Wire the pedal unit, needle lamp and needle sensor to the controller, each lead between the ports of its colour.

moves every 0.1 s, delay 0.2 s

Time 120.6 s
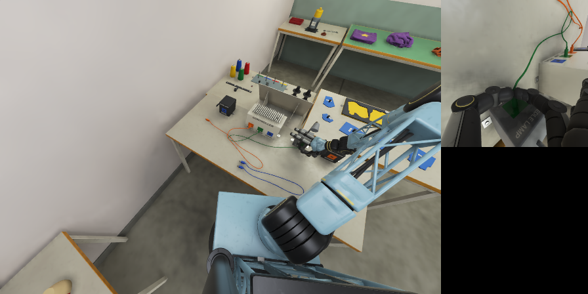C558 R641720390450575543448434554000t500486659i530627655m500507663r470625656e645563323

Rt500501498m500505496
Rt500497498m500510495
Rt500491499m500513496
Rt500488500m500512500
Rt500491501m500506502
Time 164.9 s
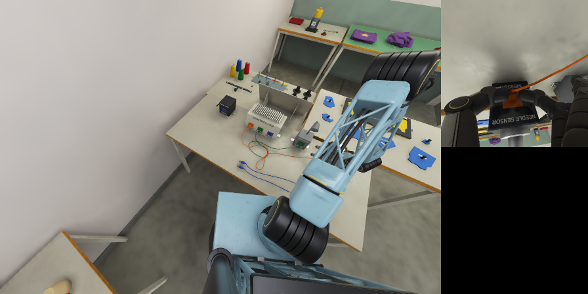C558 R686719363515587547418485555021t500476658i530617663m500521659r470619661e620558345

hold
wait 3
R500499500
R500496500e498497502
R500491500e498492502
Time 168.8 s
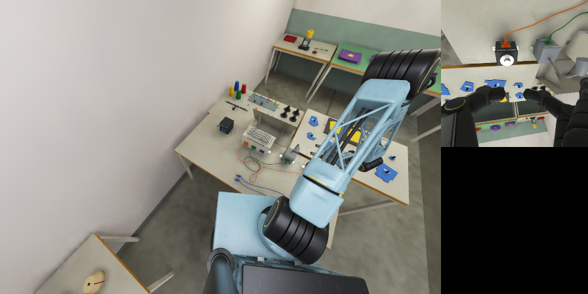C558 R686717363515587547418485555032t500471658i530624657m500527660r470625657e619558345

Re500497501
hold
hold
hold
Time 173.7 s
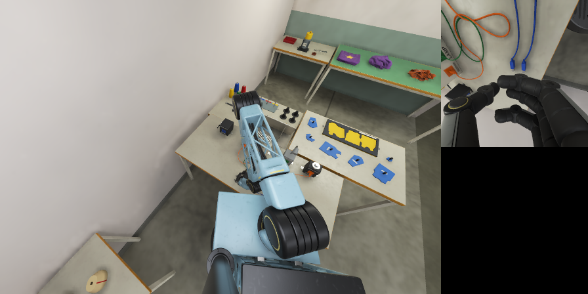C558 R540775351480586547449531420014t500457676i530482647m500494666r470478639e529624382

hold
hold
hold
hold
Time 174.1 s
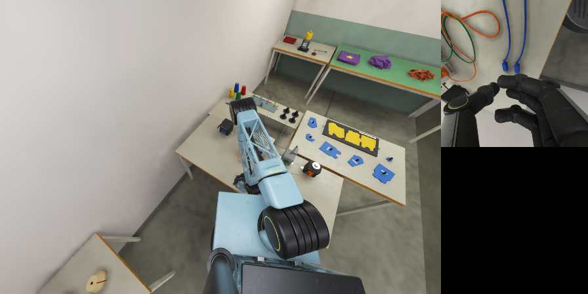C558 R539778349479586547449531420014t500457676i530482648m500494666r470478639e528626382

R500516500
R501533500e503532499
R501543500e506541498
R501542500e504538497
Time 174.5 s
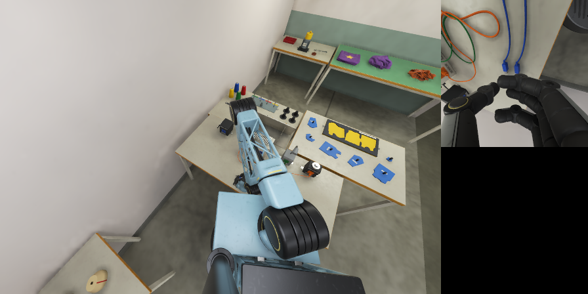C558 R539780350479586547449531420014t500457676i530482647m500494666r470478639e528629382

R501534499e501531496
R500524499e501521497
R500512500
hold
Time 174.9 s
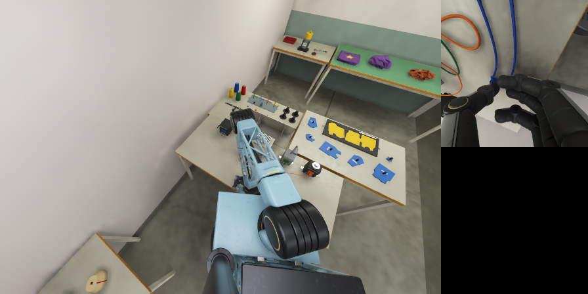C558 R539798350479586547449531420014t500457676i530482647m500494666r470478639e530646380

hold
R500500500t500514500i500500501
Rt500518502
Rt500518501i500500502
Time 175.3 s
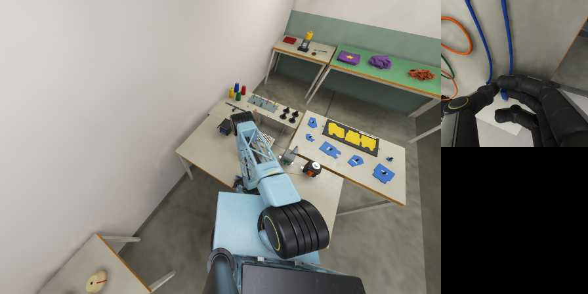C558 R539800349479586547449531420014t500457676i530481647m500494666r470478639e530647380

Rt500518500
Rt500521498i500500499m500498498
Rt500522497i500500499m500496496
Rm500493494
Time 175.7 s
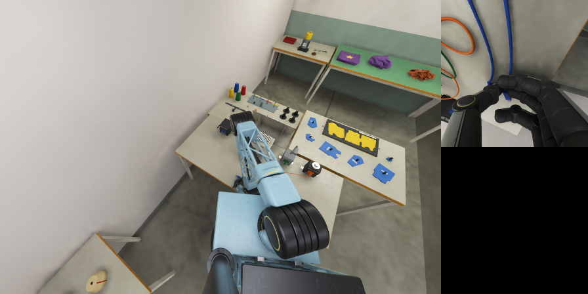C558 R540799350480586548449532420006t500467679i530482649m500496667r470478639e530647380

Rm500489492
Rm500494496
Rm500496499
Rm500498500
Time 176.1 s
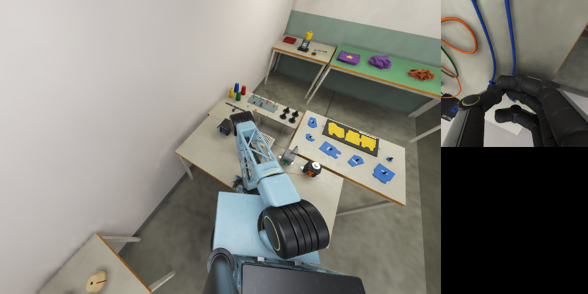C558 R540799350480585549449533421000t500473680i530481648m500494664r470478639e529647380

Rm500500503
Rm500503505
R497505497m500504505
R497499497m500504503
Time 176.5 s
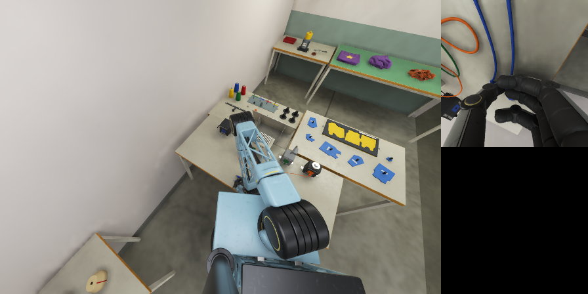C558 R540798350481585549449534421000t500470681i530481648m500493665r470478639e529647380

R497490498m500500499
R498481500t500514495m500498496
R500476500t500513496m500494495
R501484500t500513497m500491493
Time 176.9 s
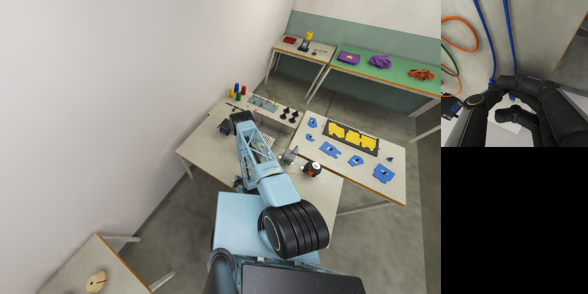C558 R539796349480585548449533421000t500480680i530481648m500500671r470478639e529645380

R500494500t500514497
Rt500515496m500492495
Rt500515495m500492495
hold
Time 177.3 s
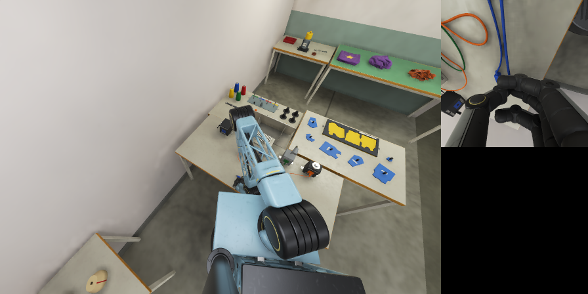C558 R539790349479586547449531420000t500486679i530481648m500502670r470478639e528638381

hold
R501500500t500516494
Rt500517494e505500501
Rt500518494
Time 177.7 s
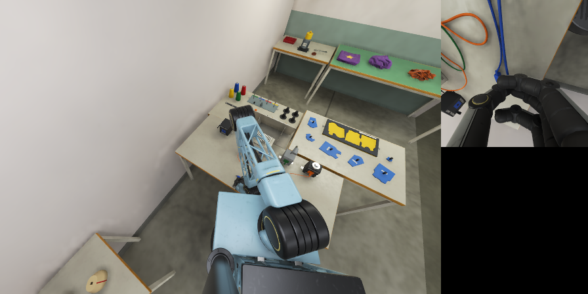C558 R539790349479586547449531420000t500487680i530481648m500503669r470478639e528638381

Rt500519493
Rt500519493
Rt500519493
hold
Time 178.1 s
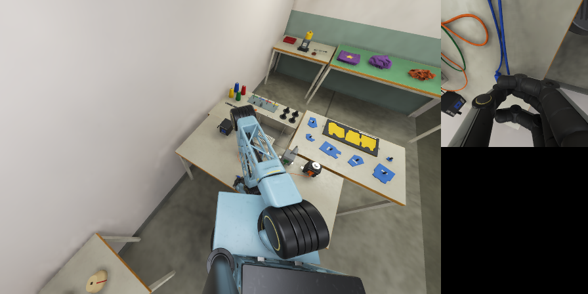C558 R539790349479586547449531420000t500490681i530481648m500505670r470478639e530638382

Rt500519492
hold
hold
hold
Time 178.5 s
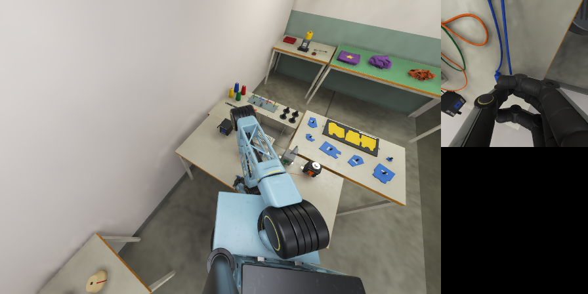C558 R539790349479586547449531420000t500491681i530481648m500506671r470478639e530638382

hold
hold
hold
hold
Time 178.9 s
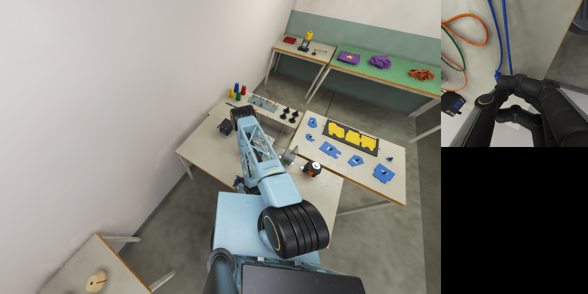C558 R539790349479586547449531420000t500492681i530481648m500507671r470478639e530638382

R501502499
R502508499
R504515498
R504518498m500486493
R504517498
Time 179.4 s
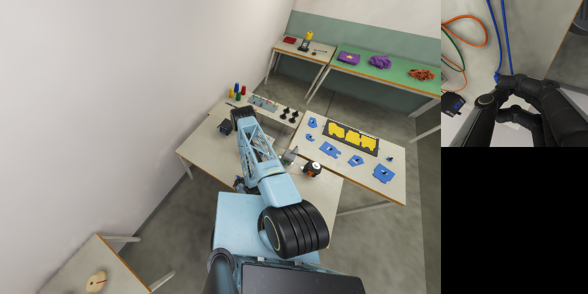C558 R540791349479586547449531420000t500492681i530481648m500507671r470478639e530639382

R503509499m500485493
R501508500t500518492m500492496
hold
hold
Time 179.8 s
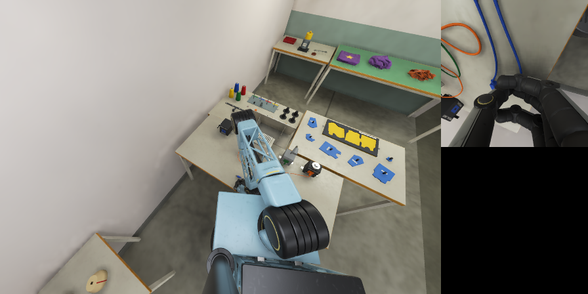C558 R542796348479586546449531420000t500492681i530481648m500506671r470478639e531645381

hold
Rt500498500m500487495
Rt500485501
Rt500486501m500487495
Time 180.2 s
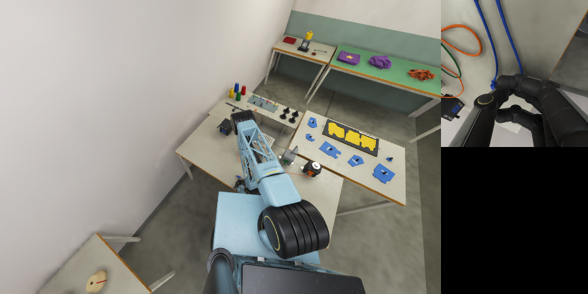C558 R542796349480586547449532420000t500492681i530481648m500507671r470478639e530645381

hold
Rt500492501
Rt500492501
Rt500492500
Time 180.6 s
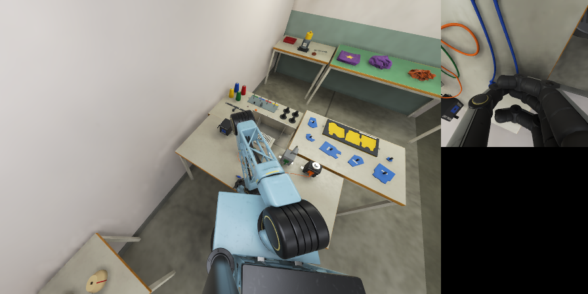C558 R541797348479586547449532420000t500480681i530481648m500498668r470478639e530646381

Rt500492500
Rt500492500
Rt500492500
hold
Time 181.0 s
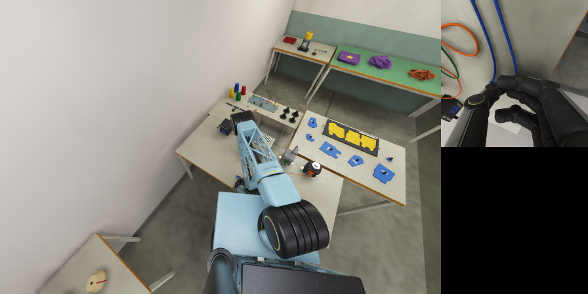C558 R541797348479586547449531420000t500473681i530481648m500494666r470478639e530646381

Rm500500499
hold
R500493500
R500483500t500500499m500500501e501484503
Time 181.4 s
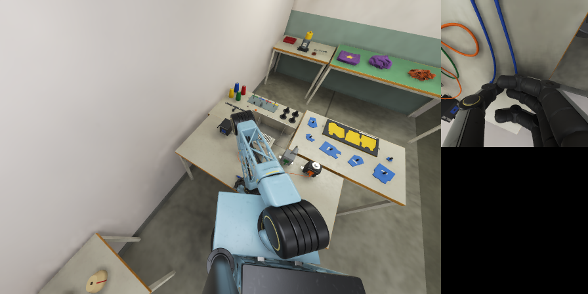C558 R541798348479586547449531420005t500466682i530481648m500494665r470478639e530646381

R500472500e501474504
R500464500e500467504
R500462500e499463504
R500465500
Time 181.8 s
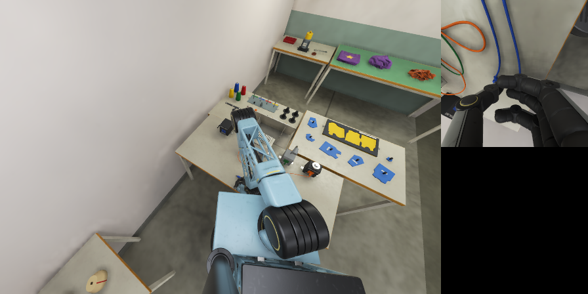C558 R541791348479586547449531420006t500465681i530481648m500494666r470478639e531640381

R501475500
R500489500
hold
R500501500
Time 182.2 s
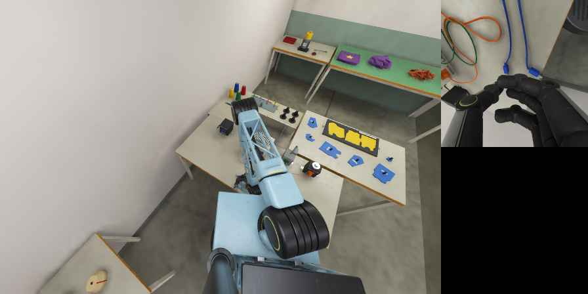C558 R541777348480586547449531420006t500465681i530481648m500494666r470478639e530626382

Rt500501498i500505505m500503499r500503506
Rt500509477i500577536m500533495r500567544
Rt500502479i500641510m500536496r500645518
Rt500496485m500536500
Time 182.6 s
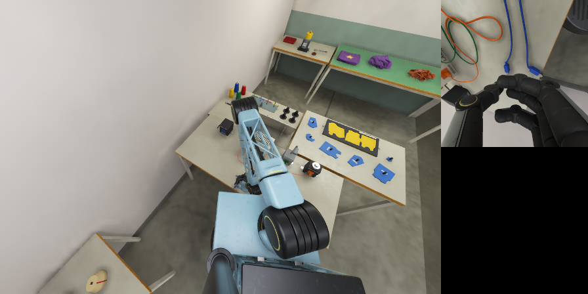C558 R541776349479586547449531420005t500466681i530482648m500494665r470478640e530626382

Rt500486497m500522504
Rt500485507i500523483m500512507r500528482
Rt500486512i500507494m500511512r500509493
Rt500490510i500504497
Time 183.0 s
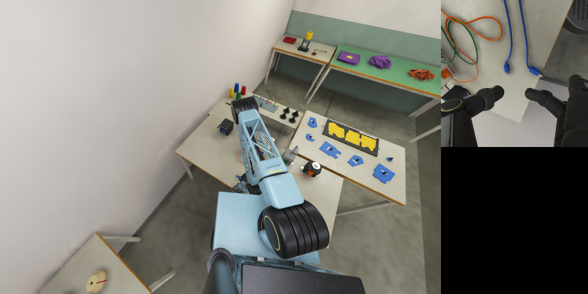C558 R541776349479586547449531420048t500464663i530620661m500535665r470620661e530626382

Rt500487508m500512508
Rt500488504m500513504
Rt500490501m500507501
R498500499498497501500t500490500m500491493
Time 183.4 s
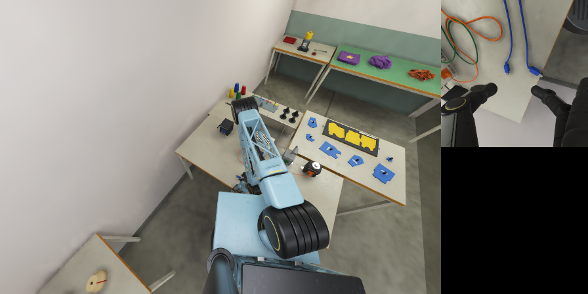C558 R541776349479586547449531420071t500452674i530624657m500546676r470625657e530626382

R496499498494491502500t500497499
R495499497491487502500t500503500m500488490
R496500497490486502500t500508500m500492489e504476501
R496501498489486502500t500510500m500491490
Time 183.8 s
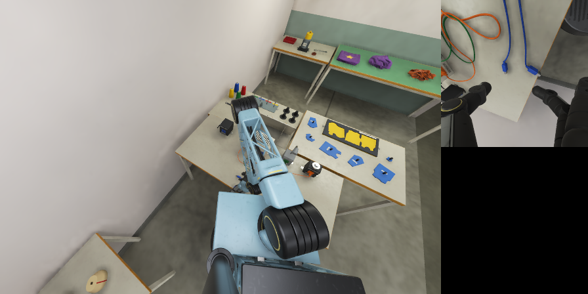C558 R540776348474588540455526415079t500440676i530623658m500542672r470624657e529621382

R496502499489487502500t500512496m500490494
R496502499490487501500t500512491m500495497
R496502499490486501500t500512487
R496502498489486501500t500511485m500496499
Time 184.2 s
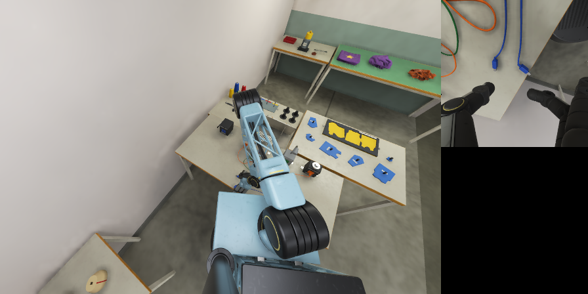C558 R538777346467591523470513406060t500449675i530623658m500532661r470624657e531615382

R496502499489486500500t500510489
R495503499489486500500t500508494m500497500
R494505498489487500500t500506498
R497504499492490499500t500497504i500501499m500494498r500499500
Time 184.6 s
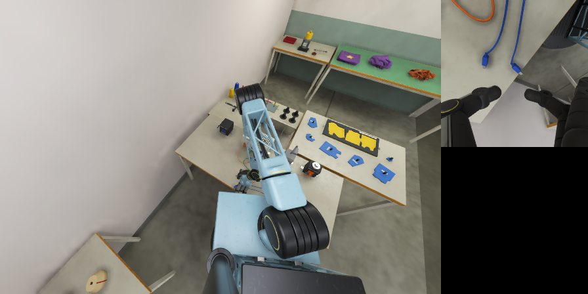C558 R536778345463593503489499401040t500465659i530623658m500528660r470624657e533608382

R499502500t500506501i500498502m500480491r500497503
Rt500497500i500501498m500501500r500501499
Rt500501499
Rt500504499i500504497m500509505
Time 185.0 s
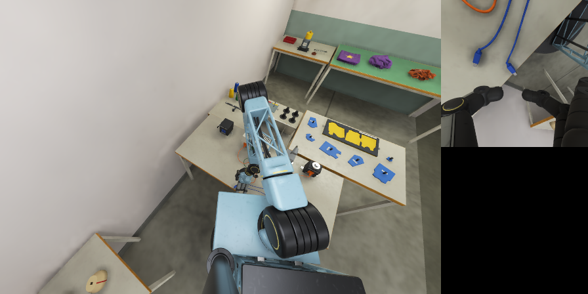C558 R535779344465593487503488401024t500469659i530622659m500516655r470621661e535606382

Rt500503500i500503497m500505502
R500500500i500505496
Ri500502498
hold
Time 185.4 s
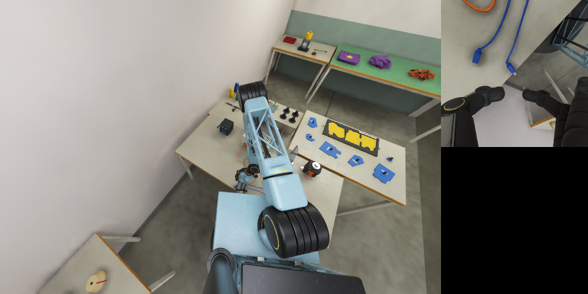C558 R535779344465593487503488401031t500471658i530623659m500525660r470624657e535606382

hold
R500515501
R500530501
R500539501
R500539501e504538503
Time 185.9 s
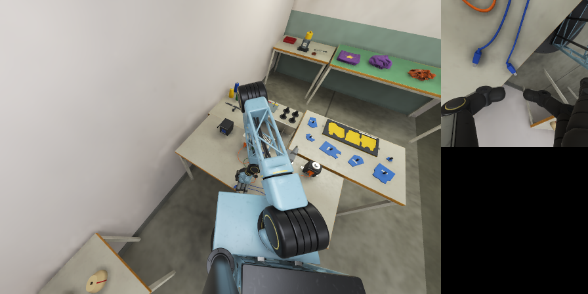C558 R535783345465593487503487401032t500471658i530625657m500526660r470625657e535612383

R500533501e504532502
R500523501
R496511503
R493503506
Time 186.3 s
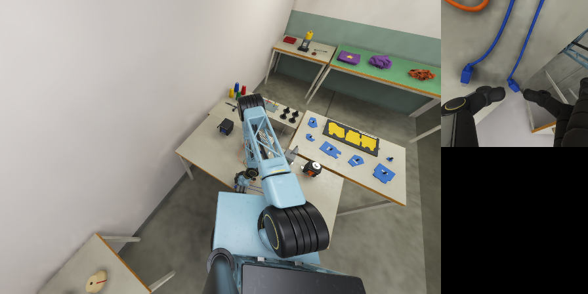C558 R535797345464593487503487401032t500471658i530625657m500526660r470625657e537624384

R492500508
R492500508
R492500509
R493500510
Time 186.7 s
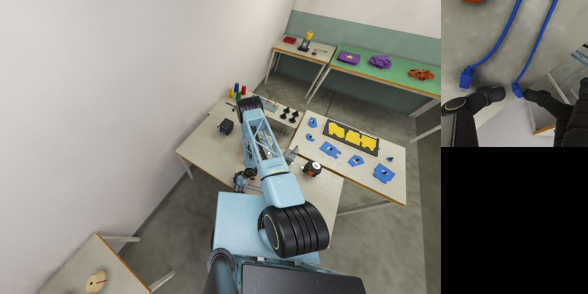C558 R532800348465593487503487401031t500472658i530625657m500526660r470625657e535625383

R495500510
R497500510
R499500507
hold
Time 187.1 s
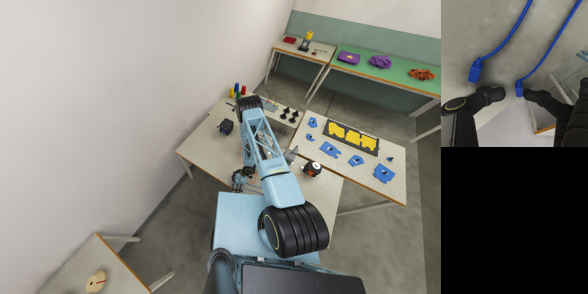C558 R529800352465593487503488401032t500472658i530625657m500526660r470625657e535624383

hold
hold
R500500498502496500500
R502500497503492501500t500499500
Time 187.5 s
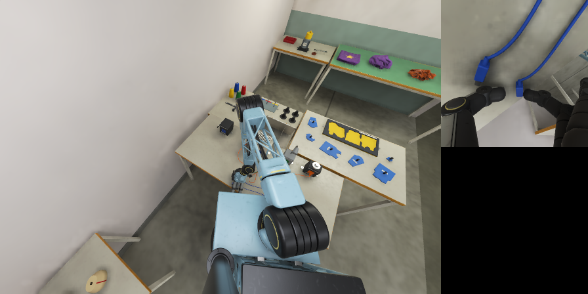C558 R529800353465593487503488401032t500472658i530625657m500526660r470625657e535624383

R504500497504491501500
R506501499504492500500
R504501501502495500500
R501500502
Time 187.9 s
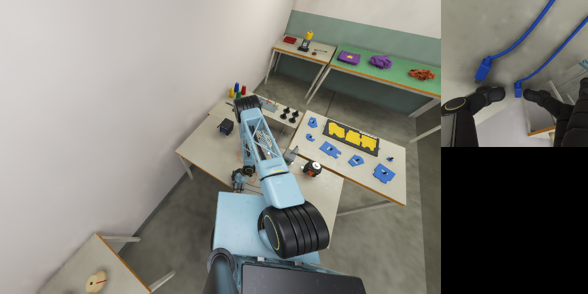C558 R530800352465593488515493401032t500471658i530625657m500526660r470625657e531625383

R500497504
R500495506
R499495507
R499497508
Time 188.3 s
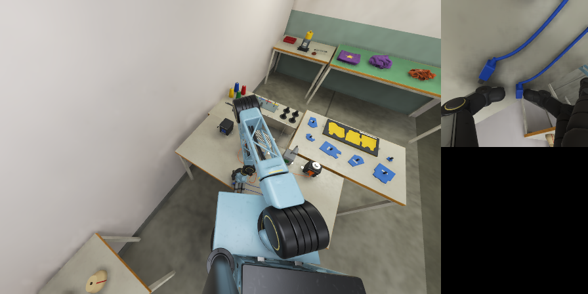C558 R531799353466593488516493402032t500471658i530625657m500526660r470625657e531624383

R499499508
R499500507
R499500504
hold
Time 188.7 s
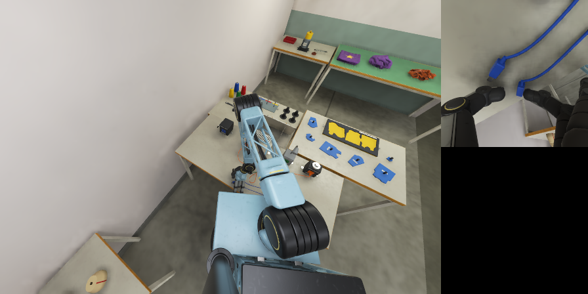C558 R530798357466593488516493402032t500471658i530625657m500526660r470625657e532622383

R500500500
hold
R500498500
R500490498
R501481496
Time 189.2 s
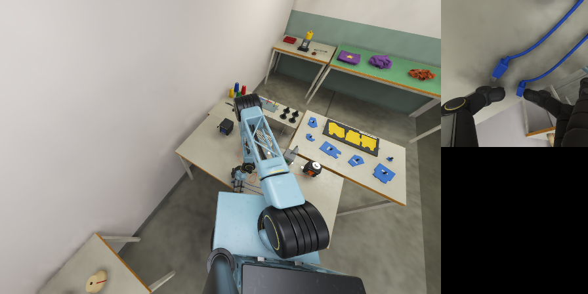C558 R530798357466593488516493402032t500471658i530625657m500526660r470625657e533621383

R501475496
R501473497
R500483499
R500494500
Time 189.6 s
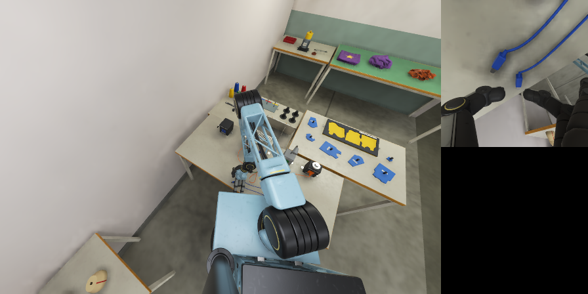C558 R530790356466593488516493402032t500471658i530625657m500526660r470625657e532612382

hold
hold
Rt500499508i500487510m500490504r500487510
Ri500477517r500478516
